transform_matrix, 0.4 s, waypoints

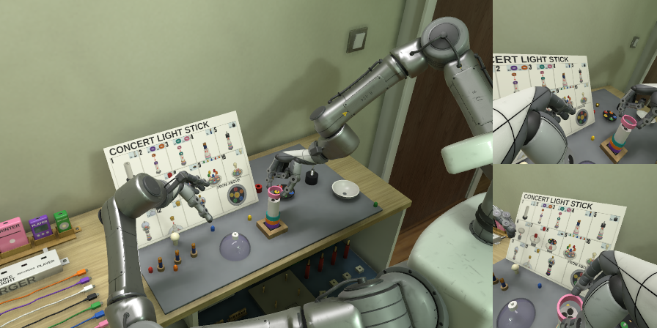R 607 -7 162, -5 50 -87, 100 10 1, 22, tips 14 24 134, 17 75 135, 7 48 68, -11 47 60. L 625 216 216, -29 -65 -71, -91 41 -1, 104, tips 9 10 133, 25 -112 135, 6 -113 135, -11 -113 131. Base. Camera -137 686 986, 64 -50 -59, -60 -80 3
right matrix: -0.089 0.995 -0.045 0.607 0.863 0.100 0.496 -0.007 0.498 0.005 -0.867 0.162; gripper: 0.022; thumb: 0.014 0.024 0.134; index: 0.017 0.075 0.135; middle: 0.007 0.048 0.068; ring: -0.011 0.047 0.060
left matrix: -0.296 -0.911 -0.288 0.625 -0.641 0.413 -0.647 0.216 0.708 -0.007 -0.706 0.216; gripper: 0.104; thumb: 0.009 0.010 0.133; index: 0.025 -0.112 0.135; middle: 0.006 -0.113 0.135; ring: -0.011 -0.113 0.131
base: 0.000 0.000 0.000

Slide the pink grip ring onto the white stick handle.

right matrix: -0.078 0.996 -0.050 0.604 0.863 0.092 0.496 -0.005 0.499 -0.004 -0.867 0.157; gripper: 0.007; thumb: 0.015 0.041 0.130; index: 0.019 0.058 0.131
left matrix: -0.295 -0.911 -0.288 0.625 -0.643 0.412 -0.646 0.215 0.707 -0.005 -0.707 0.216
